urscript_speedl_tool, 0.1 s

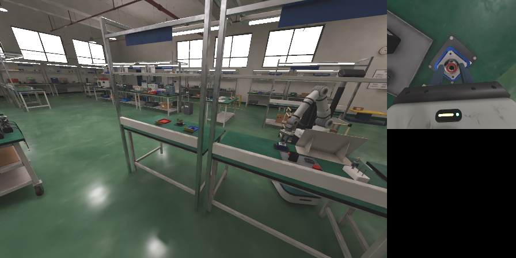R 990 605 1244, -16 99 -4, -24 0 97, 39. Base. Camera 1492, 1 37 93, 100 -3 0

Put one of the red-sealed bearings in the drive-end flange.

speedl(in_tool([-0.005, 0.001, -0.014, 0.03, -0.43, 0.01]), a=5)
rq_move(165)
set_base([0.000, 0.000, 0.00])
